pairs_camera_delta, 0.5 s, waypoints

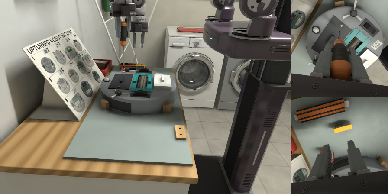R -38 -281 1126, -2 89 45, 100 4 -3, 32. L -95 -265 874, -3 89 46, 91 -16 38, 30. Base. Camera 436, 3 -89 -46

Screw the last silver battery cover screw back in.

R: position x=+0 y=+0 z=+0 rotation rx=+0.0 ry=-0.1 rz=+0.0 | L: position x=+0 y=+5 z=+21 rotation rx=+1.0 ry=-26.2 rz=-13.4 grip=-9 | base forward=+0 left=+0 turn_left=+0.0
